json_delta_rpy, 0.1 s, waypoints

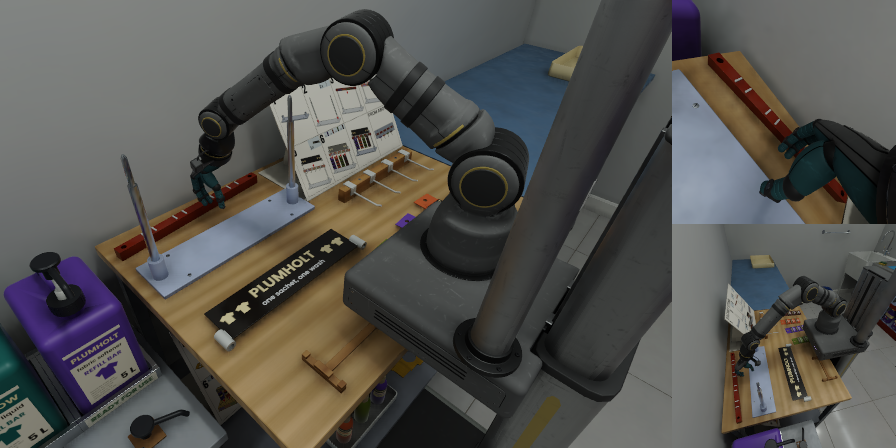R 572 166 71, -27 -3 -96, 96 9 -28, 42, tips 12 12 105, 17 66 105, 3 67 105. Base. Camera -117 560 628, 50 -60 -63, -74 -67 4

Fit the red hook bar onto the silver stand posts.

{"arm": {"position": {"x": 0.1, "y": 0.2, "z": -0.1}, "rotation": {"roll": -0.1, "pitch": -0.4, "yaw": 0.0}, "grip": 0.51, "thumb": {"thumb_x": 0.1, "thumb_y": -0.1, "thumb_z": 0.0}}, "base": {"forward": 43.9, "left": 6.9, "turn_left": 0.0}}
